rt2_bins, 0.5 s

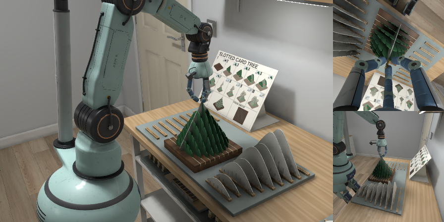R 400 60 252, -1 -5 -100, 0 100 -5, 14, tips 0 -15 147, 13 8 147, -13 7 146. Base. Camera -313 -957 797, 43 79 -43, 86 -50 -5

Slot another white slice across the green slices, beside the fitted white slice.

0 130 125 154 128 128 123 225 128 126 128 130 129 128 126 129 128 128 128 128
